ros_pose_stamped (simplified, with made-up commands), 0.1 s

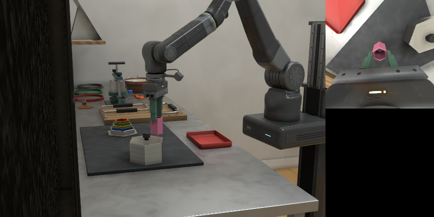R 628 16 119, -1 1 -100, 70 71 0, 39. Camera 1124 1252 429, -38 -90 -21, -92 39 0
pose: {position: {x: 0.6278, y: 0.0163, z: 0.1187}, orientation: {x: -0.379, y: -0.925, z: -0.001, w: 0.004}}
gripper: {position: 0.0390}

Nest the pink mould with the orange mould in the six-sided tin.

pose: {position: {x: 0.6452, y: -0.0317, z: 0.1288}, orientation: {x: -0.373, y: -0.928, z: 0.002, w: 0.002}}
gripper: {position: 0.0341}
